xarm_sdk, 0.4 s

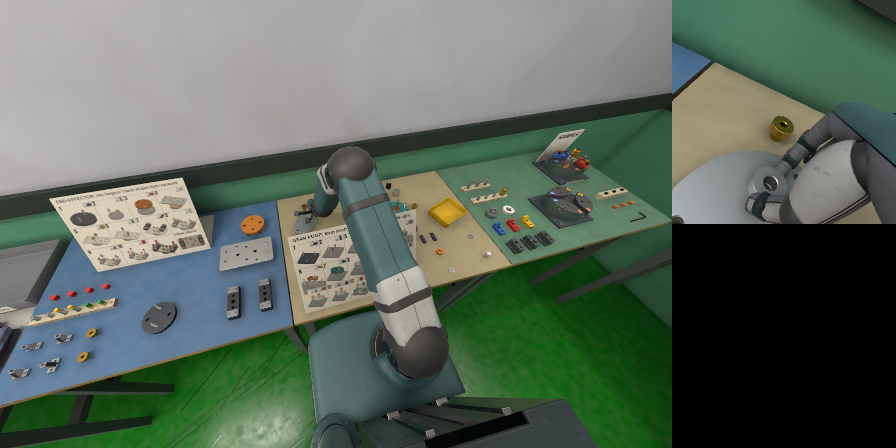R 659 149 28, 3 26 -97, 99 -13 0, 14, tips 24 26 124, 16 65 125, 6 45 63. Base. Camera 13 158 818, 59 -12 -80, -20 -98 0
arm.set_servo_cartesian([659.3, 148.7, 27.6, 179.9, -15.0, 82.5])
arm.set_gripper_position(125)
arm.move_thumb(23.9, 25.9, 123.9)
arm.move_index(15.9, 65.3, 124.9)
arm.move_middle(6.5, 44.7, 62.8)
base.move(0.0, 0.0, 0.0)

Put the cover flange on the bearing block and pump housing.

arm.set_servo_cartesian([655.3, 146.3, 27.1, 180.1, -27.2, 69.5])
arm.set_gripper_position(0)
arm.move_thumb(22.8, 56.9, 112.9)
arm.move_index(19.9, 36.0, 112.2)
arm.move_middle(6.5, 44.7, 62.7)
